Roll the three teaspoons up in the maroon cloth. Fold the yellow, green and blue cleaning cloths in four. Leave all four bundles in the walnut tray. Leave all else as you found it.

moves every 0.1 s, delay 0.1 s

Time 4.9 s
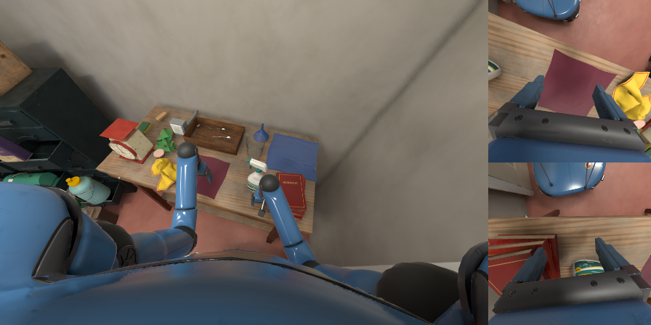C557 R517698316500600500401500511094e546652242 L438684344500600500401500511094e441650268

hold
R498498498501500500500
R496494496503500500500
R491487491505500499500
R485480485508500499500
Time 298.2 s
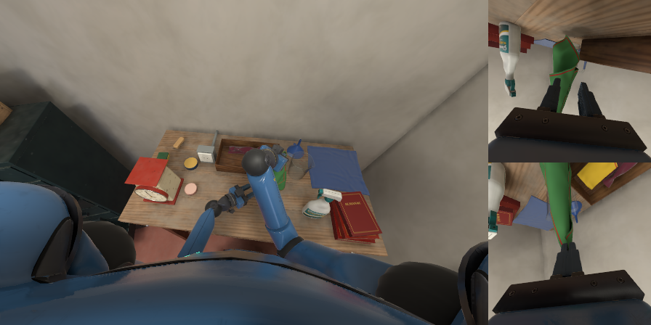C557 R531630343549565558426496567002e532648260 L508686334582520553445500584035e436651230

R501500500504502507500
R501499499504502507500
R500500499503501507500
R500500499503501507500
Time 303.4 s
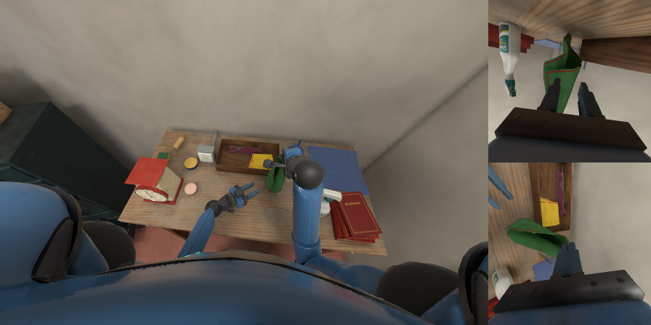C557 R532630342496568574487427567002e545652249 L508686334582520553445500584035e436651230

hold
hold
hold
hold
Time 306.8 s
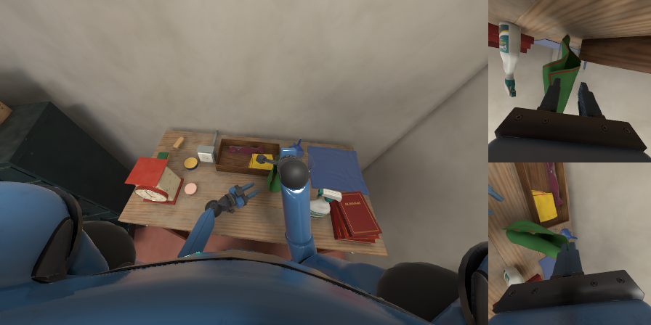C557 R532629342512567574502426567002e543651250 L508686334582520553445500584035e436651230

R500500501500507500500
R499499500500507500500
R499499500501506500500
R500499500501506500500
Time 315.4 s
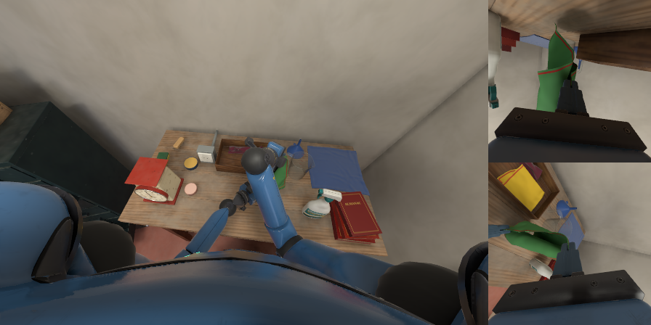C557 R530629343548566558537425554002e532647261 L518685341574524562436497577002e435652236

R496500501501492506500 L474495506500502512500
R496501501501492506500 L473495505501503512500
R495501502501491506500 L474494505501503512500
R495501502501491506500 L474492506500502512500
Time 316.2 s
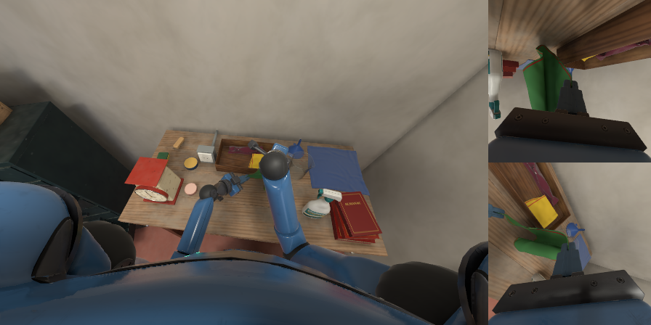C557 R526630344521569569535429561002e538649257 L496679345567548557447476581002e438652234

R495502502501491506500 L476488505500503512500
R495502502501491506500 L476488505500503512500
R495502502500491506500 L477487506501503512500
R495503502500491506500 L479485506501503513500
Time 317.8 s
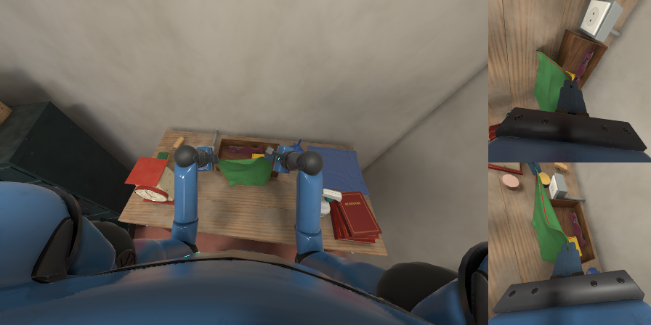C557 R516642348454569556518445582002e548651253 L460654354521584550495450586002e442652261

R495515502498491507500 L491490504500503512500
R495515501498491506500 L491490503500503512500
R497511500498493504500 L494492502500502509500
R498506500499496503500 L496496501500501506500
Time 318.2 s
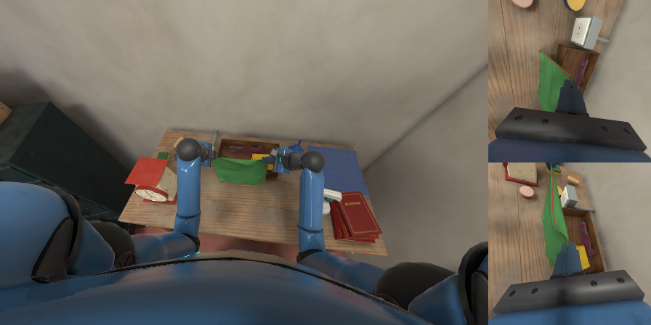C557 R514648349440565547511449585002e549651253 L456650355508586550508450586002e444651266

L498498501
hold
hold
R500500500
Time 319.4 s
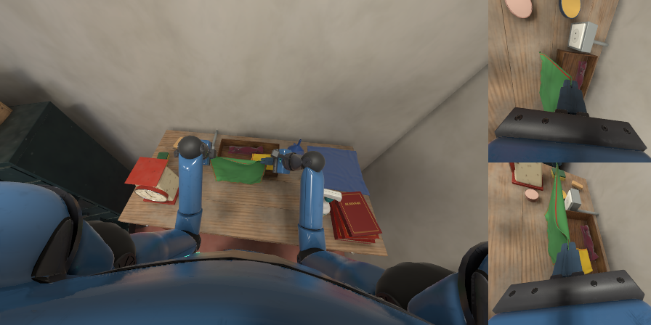C557 R514649349438564545510450586002e549651253 L455649356506587550510450586002e444651267

hold
hold
hold
hold
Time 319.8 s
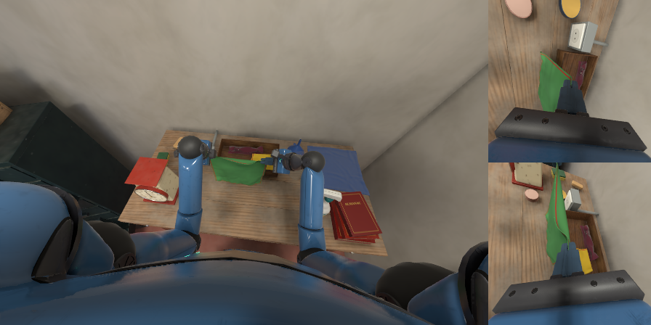C557 R514649349438564545510450586002e549651253 L455649356506587550510450586002e444651267

hold
hold
hold
R501503499499499500500 L499503499
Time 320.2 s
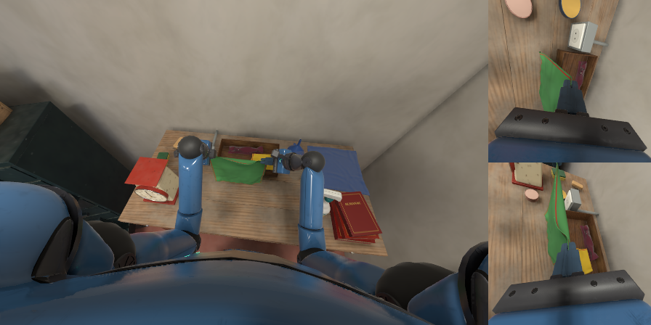C557 R514649349438564545510450586002e549651253 L455649356506587550510450586002e444651267

R501507498 L498507498
R501512495498500500500 L497512495499501501500
R501516491497500500500 L496516492498501501500
R500517488497500500500 L497517488497500500500
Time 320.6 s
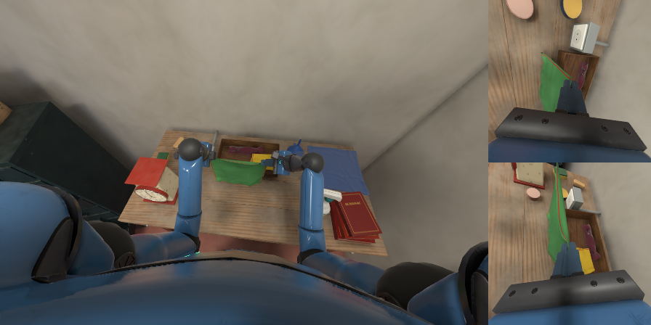C557 R514653348438565543510452587002e549651251 L454652355505587549511451586002e443651264

R500516486498500500500 L497517486497500500500
R499515485498500500500 L497516485498500501500
R499515484497500500500 L498515484498500501500
R499516484497500500500 L498515484497500500500
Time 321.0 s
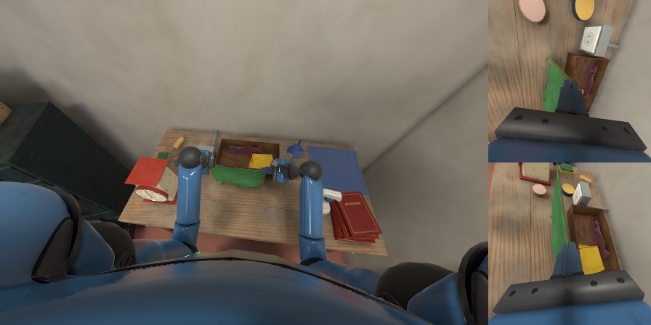C557 R514661341437566540510455589002e549652243 L453661348505589545511455588002e442652254

R499516484497500500500 L498515484497500500500
R498515484497500500500 L497515484497500501500
R498514484497500500500 L497516484497500501500
R499515484497500500500 L498516484497500501500
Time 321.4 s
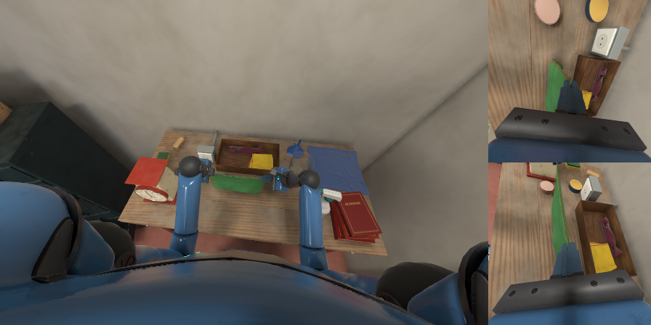C557 R513668334437568537510459591002e549653235 L452668341505591541511459590002e441653246

R499516484497500500500 L498515484497500501500
R499515484497500500500 L498515483497500500500
R498515483497500500500 L498515484497500500500
R498515483497500500500 L497515484497500501500
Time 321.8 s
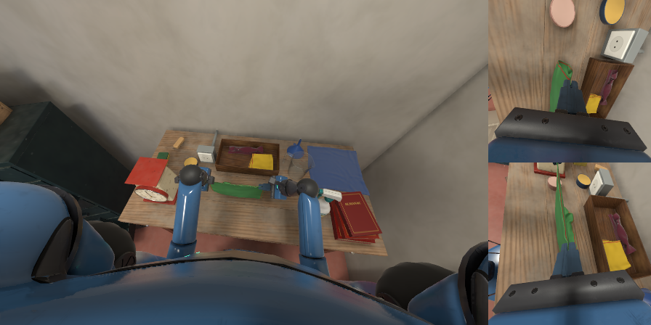C557 R512675327437569534510463592002e548652228 L452675334505593537511463592002e440652239

R499515484497500500500 L497515483497500501500
R499515484497500500500 L498515484497500501500
R499515484497500500500 L498515484497500501500
R499515484496500500500 L498515484497500500500
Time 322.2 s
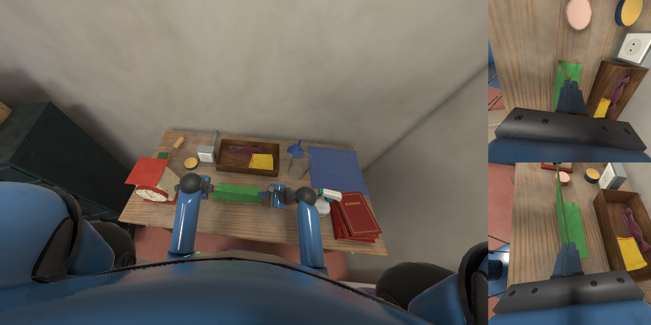C557 R511682320436570531510468594002e549652221 L451682327504594533512467594002e440651231

R498515484496500500500 L498515484497500500500
R498515483497500500500 L497515484496500501500
R499514484497500500500 L497514484497500501500
R499510488 L498510488498500501500
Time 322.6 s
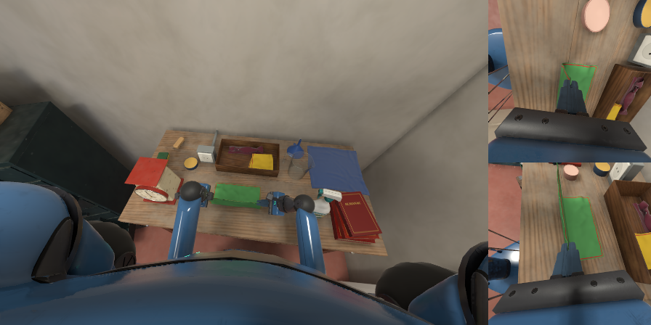C557 R511688313436572528510472595002e549651217 L450688320503596528512471595002e439650227

R500506493498500500500 L499506493
R500503497 L500503498499499500500
hold
hold
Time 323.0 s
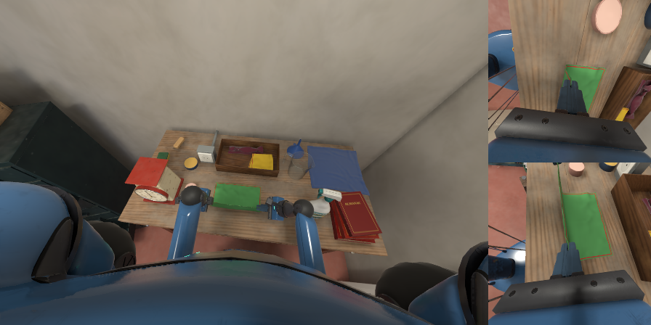C557 R510691310436572526511475596002e549650215 L449691317503596526512473596002e439650224

hold
hold
R501500502499500500500 L500500502499500500500
R502501506497500500500 L500500506497500501500
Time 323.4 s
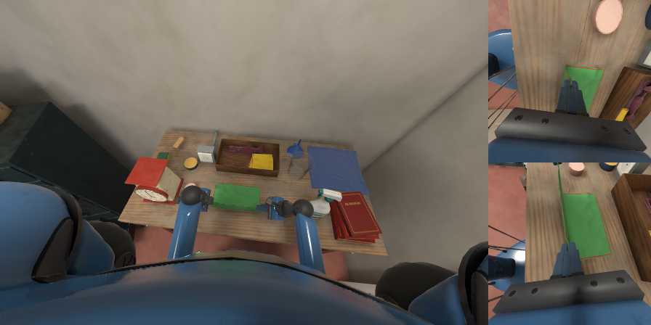C557 R510691310436572526511475596002e549651215 L450691317503597526511474596002e439650224

R502501512495500499500 L501501512493500501500
R502502517493501499500 L502503517490500501500
R503503519492501499500 L502503519490500502500
R503503519491500499500 L502503519490500502500
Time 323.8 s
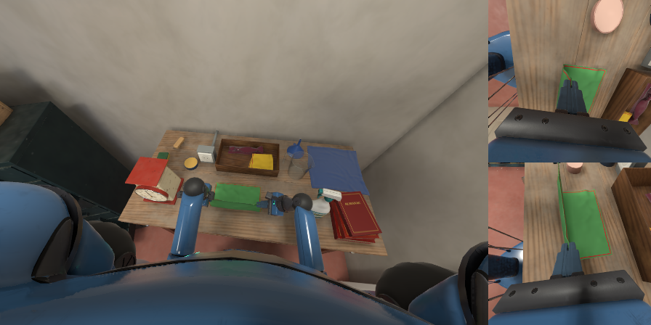C557 R511692316436574520511483598002e549652226 L450692323502599515512485598002e440652239

R502504517492500499500 L501504518490500501500
R502505516493500499500 L501505517491500501500
R503507516493500499500 L502506516491500501500
R503508517492500499500 L502508516491500501500
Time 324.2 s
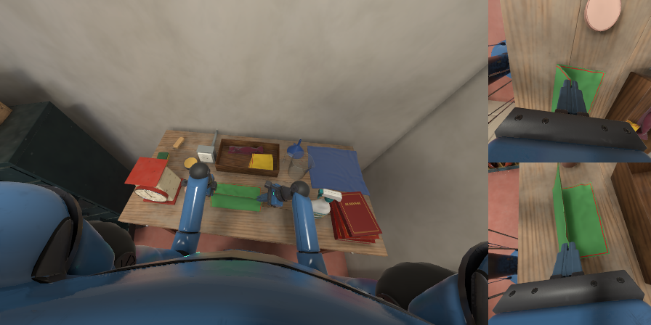C557 R512694324437577511511495599002e549653239 L451695331500600500512500599002e442652255

R503509517492500499500 L502509516491500501500
R503509517493500499500 L502509517491500502500
R502509516494500499500 L501509516492500502500
R502510515494500499500 L501510515492500501500
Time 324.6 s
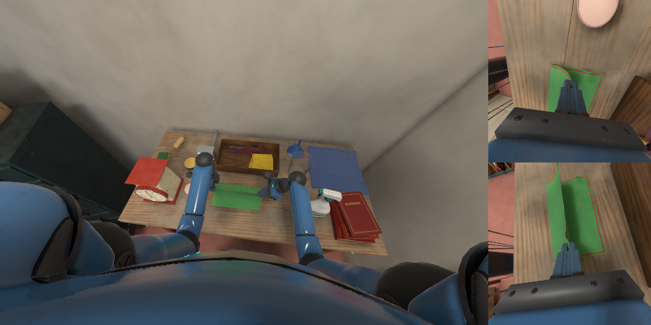C557 R513699331438578502511506599002e549651251 L452699338498599486512514598002e444650269

R502511514494500499500 L501511514492500501500
R503512513495500499500 L501512513492500501500
R503513513495500499500 L502514513492500501500
R502513514495500498500 L502514514493500501500
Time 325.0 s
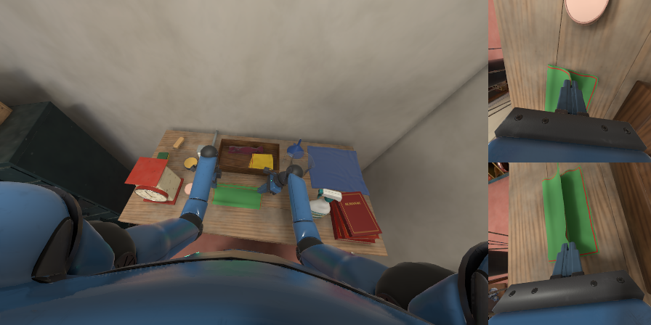C557 R513704337438579495511515598002e549648263 L453704344497596473511527596002e446646282

R502513513495500498500 L501513513493500501500
R502514512495500499500 L501514513493500501500
R502515512495500499500 L501515512494500501500
R502514512496500499500 L501514510495500501500
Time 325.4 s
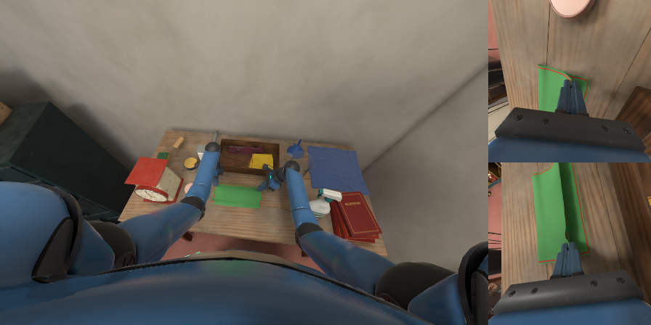C557 R514711343440579488511523597002e549644274 L453711350496593462511538592002e447638297

R502510508497500499500 L501511507497500501500
R502506504 L500506504498500500500
R501503501500500499500 L500502501
hold
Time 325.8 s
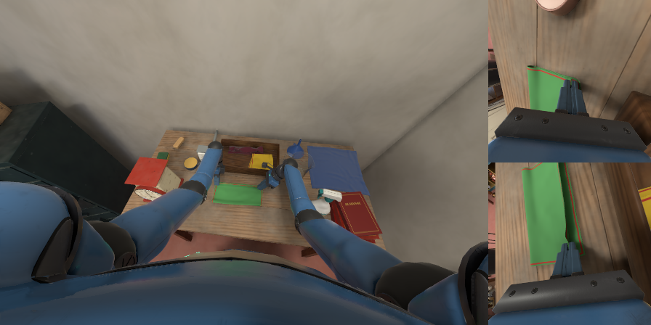C557 R514715346440579485511526596003e549641280 L454715353495590458511543590002e448632304

hold
hold
hold
R501501500500500500526 L500500501500500501526
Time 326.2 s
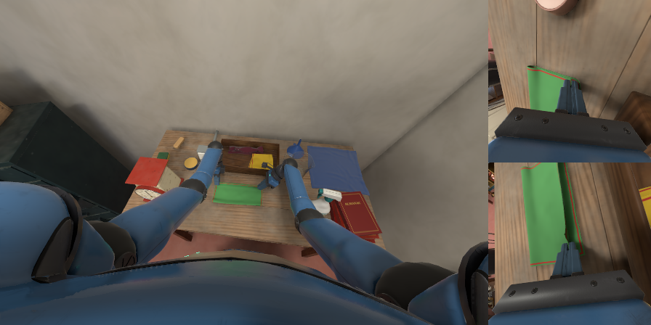C557 R515715347440579485511526596002e549641280 L454715353496591458511542590002e448633304

R501500500 L500499501
R501499501 L500498502
R501498502 L500498502
L500498502
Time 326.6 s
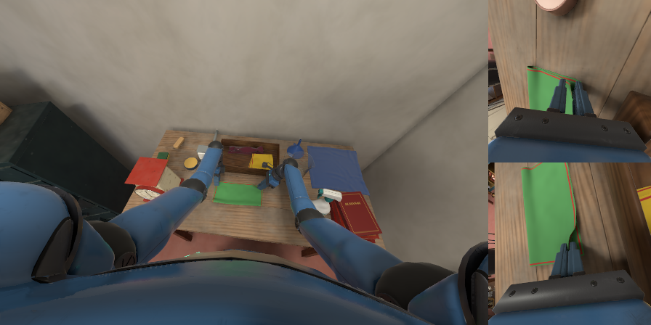C557 R515714347440579485511526596019e549640281 L454715354495591458510542590028e448632305

R500498501
L500499501
hold
hold
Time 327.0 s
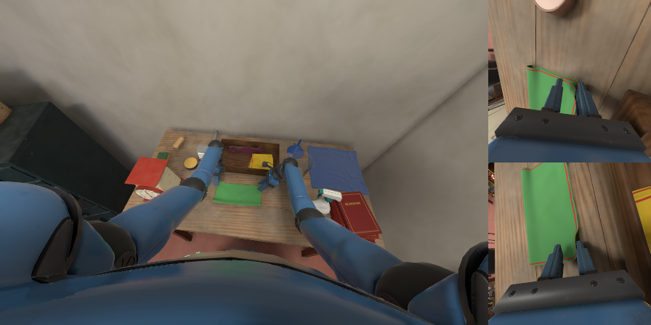C557 R515714347440579485511526596028e549640281 L454715354495591458510542590028e448631305

L500500499
R500499500 L500499499500500500532
R503495500501499499500 L500495501502500500500
R506489501503499498500 L501489502504499500500
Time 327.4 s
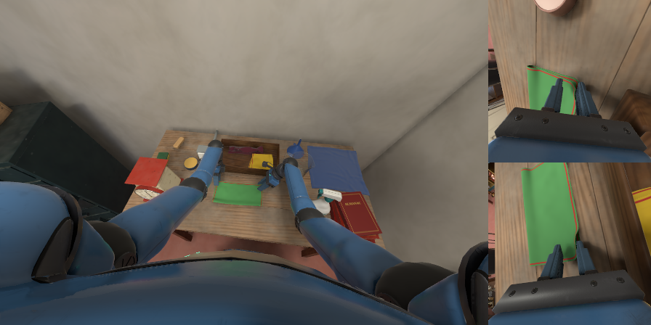C557 R515713347441579486511525596028e549641280 L454714354495591459510541591028e448633304

R511481501506499496500 L503481503507496500500
R514476499509498495500 L505475502510493500500
R513477498510496494500 L507478499510490501500
R511481497511494494500 L509485496508487502500
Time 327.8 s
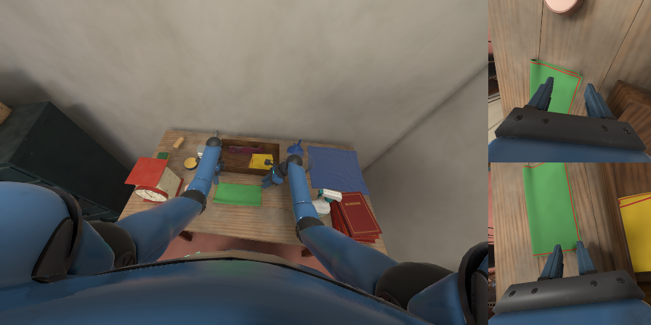C557 R520705348446584493509514598028e550644274 L455705356497595470503530595060e447638296

R509484496511494494500 L510489494506485503500
R508485496511493493500 L511491494506484503500
R508485497512493493500 L511492494506483503500
R508485496511493493500 L510492494505484503500
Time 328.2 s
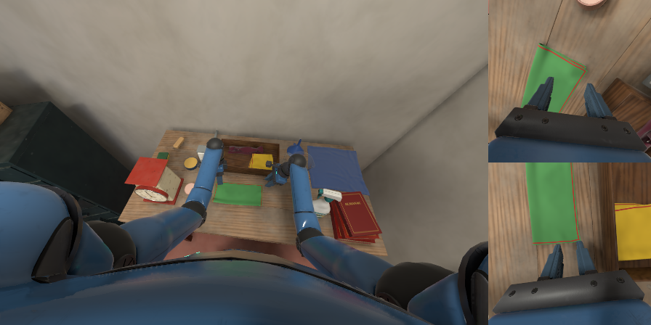C557 R525696346456590505499494600028e549648263 L460700353499598481476518595060e448644285

R508485496511493493500 L510492493505484502500
R508486496511493493500 L510492493506484502500
R507487496510493493500 L511495493505484502500
R506488496509494493500 L512499494503483502500
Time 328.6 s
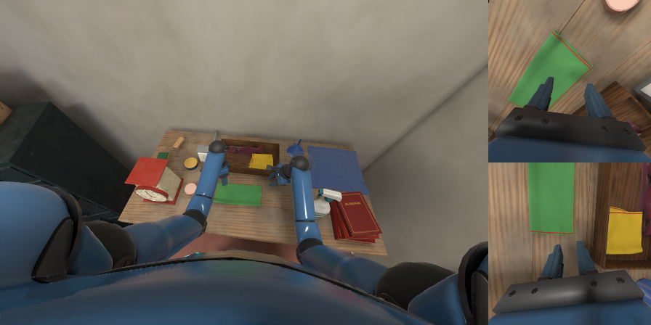C557 R528690345465592516486478597028e549650256 L465697350499599489452509587060e448647279

R506489496507494493500 L512501494502482501500
R505490495506494493500 L512503493502483501500
R504490495507494493500 L512504493502483501500
R505490495507494493500 L513504493502483500500
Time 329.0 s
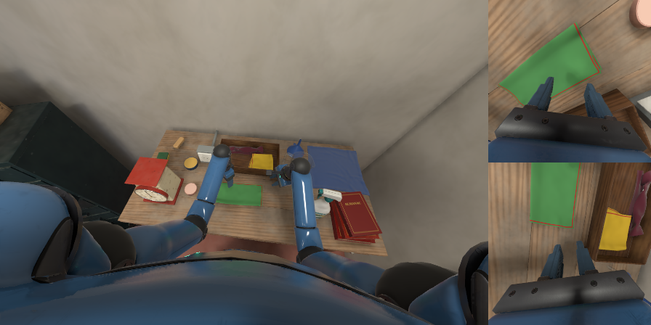C557 R531685342474593524475469592028e548651251 L471698347500600492430506571060e449648275

R506490495506494493500 L513504493502483500500
R505490495506493493500 L512503493502483501500
R504489496506493493500 L512503493502483501500
R505489496506494493500 L512504493502482500500
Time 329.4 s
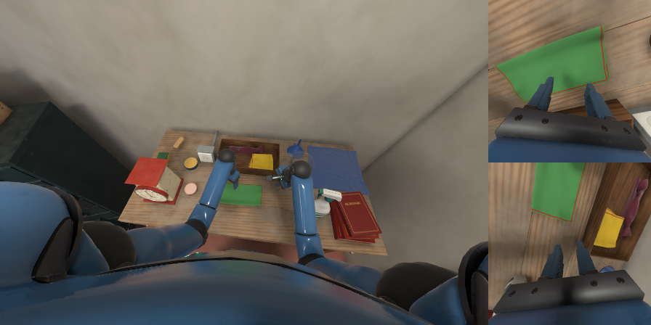C557 R533681341481593531462464585028e548652247 L476700344501600495414503550060e450649272

R505490495507494493500 L513504493502482500500
R505490495507494492500 L513504494502483501500
R505489495506494492500 L512503493502483501500
R504489496506495493500 L511503493501484500500
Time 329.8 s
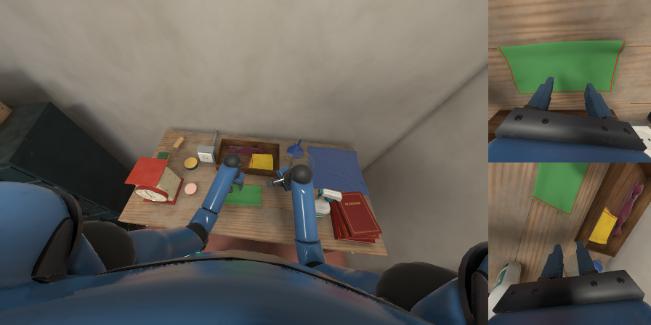C557 R535676338489591539450461577028e548652242 L482702341500600499403501525060e451650269

R503493497505496495500 L509503495501488500500
R502496498503497497500 L505502497501492500500
hold
L501500500
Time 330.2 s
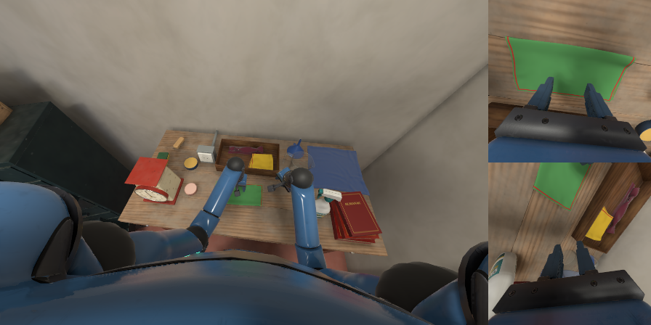C557 R536674337492590543444460573028e548653239 L484703340500600500401500512060e451650267

hold
hold
L500502500
L500505500
L500511500500499500500
